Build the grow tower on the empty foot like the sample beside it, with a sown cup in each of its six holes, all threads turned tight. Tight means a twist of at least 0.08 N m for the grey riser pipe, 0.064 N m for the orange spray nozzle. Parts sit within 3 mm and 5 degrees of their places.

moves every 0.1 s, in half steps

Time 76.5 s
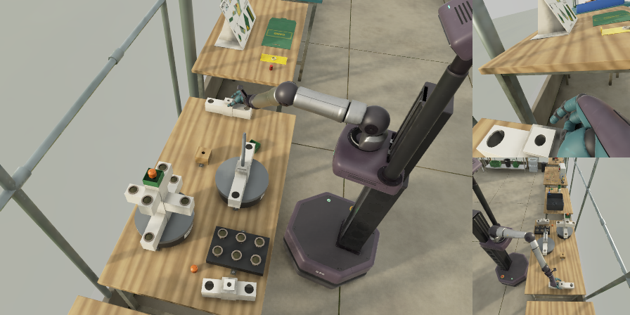C551 R500819607428567520527500596039t515510625i515583626m506544573r490540565l479539559e558725512

Rt500496500
Rl500500501
R500500500
hold
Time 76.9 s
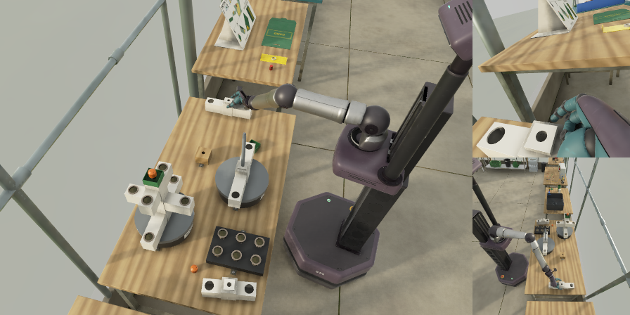C551 R500820607429567520527500596046t515505624i515588626m506543574r490540566l478539560e558727511

hold
R501500502t500505500i500496500
R501502502
Rt500505500
Rt500504500i500496500
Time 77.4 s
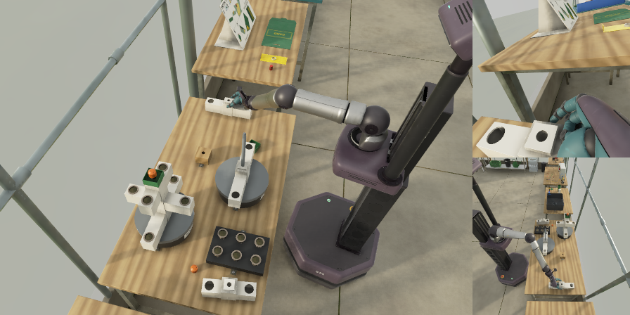C551 R500821607429567520527500596040t515509624i515585626m506543574r490540566l478539560e558728511

Rt500504500i500496500
Rt500499500i500496500
Rt500499500i499500500
Rt500506500i500494500m500500499r500500499l501500499
Rt501514499i501487499m500500497r500500497l501500497
Rt501518498i502483498
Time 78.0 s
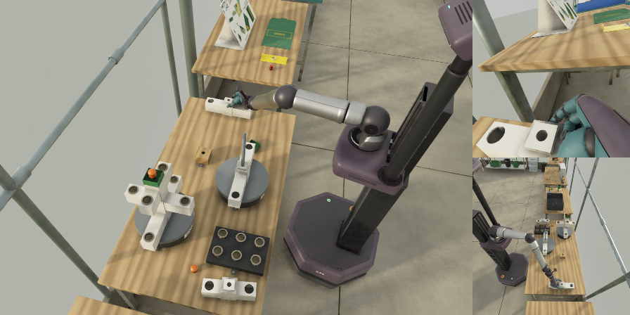C551 R500821608429567520527500596035t515512625i515580626m506543572r490540564l479539558e558728511

R502494499m500500497r500500497l501500497
R507470496t501519498i501481497m500500497r500500497l501501497
R514440488m500500497r500500497
R523406477m500500497r500500497l500500498
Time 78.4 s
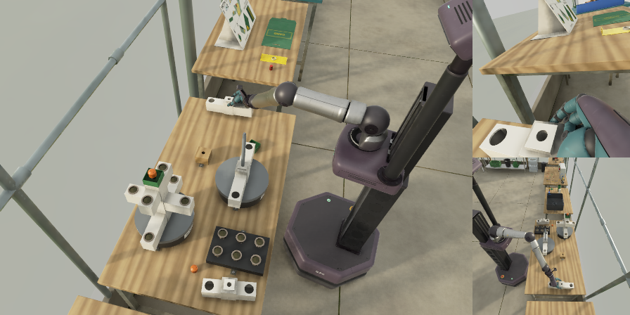C551 R501816607429567520527500596034t514513625i514580626m506544569r490540561l479540555e558724511

R533388463m500500497r500500497l500500498e504374478
R532396462e509384477
R528416467m500500497r500501498l500501498e510408479
R517446479
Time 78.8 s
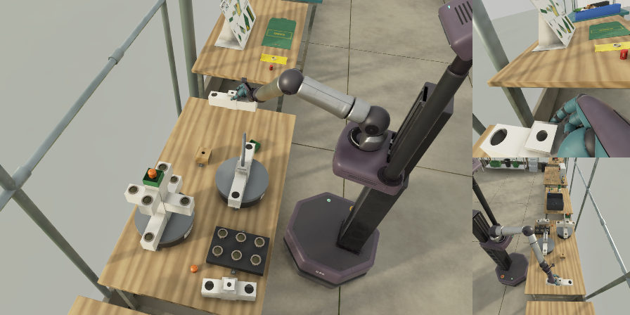C551 R505801602429567520527500596034t514513625i514580626m506544565r490540558l479540552e559706508

hold
Rm500501498r499501499l500501499
R503496498
hold
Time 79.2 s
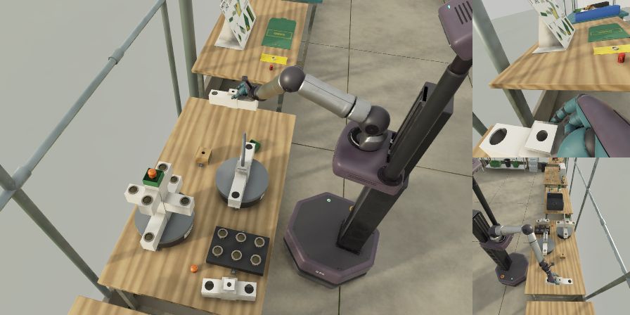C551 R506799601429567520527500596035t514513625i514580626m506545563r490541557l478541551e559702507

Rt502518497r500502499
B499501500
B492505500
B479513500
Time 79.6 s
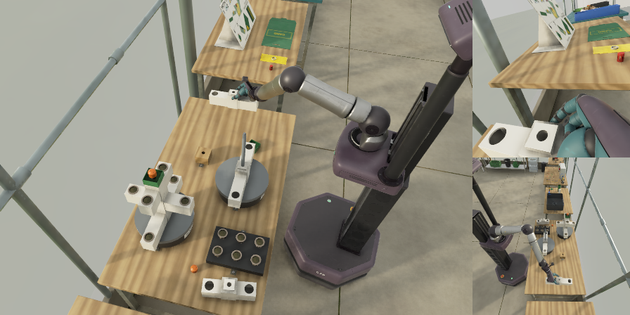C551 R507800599429567520527500596035t514513624i514580626m506545563r490543556l478541551e560702506

B466522500
B458528500
B458528500
B466522500
